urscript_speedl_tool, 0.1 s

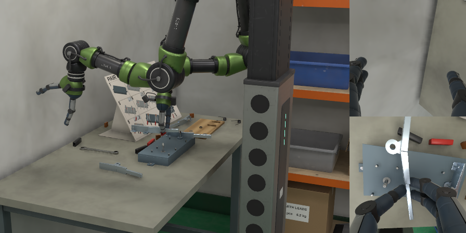R -43 635 2026, -2 99 16, 17 -15 97, 1, tips 0 -9 144, 12 9 147, -12 9 146. L -439 527 1947, -65 71 28, 65 71 -28, 126, tips 0 75 145, 12 -74 147, -12 -74 147. Base. Camera 1549, 0 28 96, 100 0 0

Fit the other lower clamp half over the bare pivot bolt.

speedl(in_tool([-0.180, -0.081, 0.017, -0.06, 0.04, 0.00]), a=5) # right
rq_move(255) # right
set_thumb([0.000, 0.000, 0.000]) # right
set_index([0.000, 0.000, 0.000]) # right
set_middle([0.000, 0.000, 0.000]) # right
speedl(in_tool([0.000, 0.000, 0.000, 0.00, 0.00, 0.00]), a=5) # left
rq_move(0) # left
set_thumb([0.000, 0.000, 0.000]) # left
set_index([0.000, 0.000, 0.000]) # left
set_middle([0.000, 0.000, 0.000]) # left
set_base([0.000, 0.000, 0.00])
